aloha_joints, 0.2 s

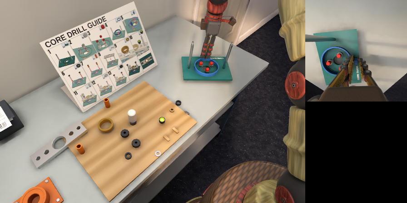R joints 39 40 12 73 1 55 -81, 590 -445 54, 0 1 -100, 67 -74 -1, 19. Torso joints 130. Camera 170 294 700, 46 -42 -78, -69 -72 -1
[0.676, 0.706, 0.201, 1.268, 0.013, 0.967, -1.416, 0.15, 0.130]

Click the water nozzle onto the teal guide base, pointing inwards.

[0.677, 0.709, 0.200, 1.265, 0.015, 0.971, -1.413, 0.19, 0.130]
